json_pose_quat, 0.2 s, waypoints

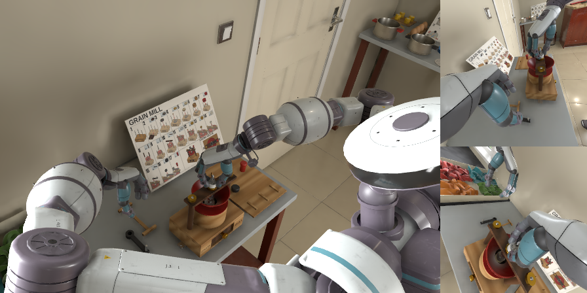R 594 -87 999, 0 1 -100, 84 54 0, 17, tips 20 40 152, 33 77 153, 9 77 153. L 678 161 1004, -27 -14 -95, -47 89 0, 56, tips 21 -20 153, 30 -97 155, 5 -96 155. Base. Camera -22 675 1992, 47 -59 -65, -72 -69 11
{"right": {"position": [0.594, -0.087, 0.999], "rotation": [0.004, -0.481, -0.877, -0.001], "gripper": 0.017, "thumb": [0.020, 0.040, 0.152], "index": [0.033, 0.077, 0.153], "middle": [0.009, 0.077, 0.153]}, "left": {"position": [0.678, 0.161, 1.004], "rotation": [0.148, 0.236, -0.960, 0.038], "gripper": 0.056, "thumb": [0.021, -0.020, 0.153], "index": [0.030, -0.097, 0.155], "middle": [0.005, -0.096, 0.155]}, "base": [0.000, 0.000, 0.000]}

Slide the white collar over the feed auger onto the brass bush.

{"right": {"position": [0.595, -0.088, 0.998], "gripper": 0.002, "thumb": [0.024, 0.071, 0.140], "index": [0.030, 0.059, 0.147], "middle": [0.008, 0.063, 0.147]}, "left": {"thumb": [0.021, -0.019, 0.153], "middle": [0.005, -0.097, 0.155]}}
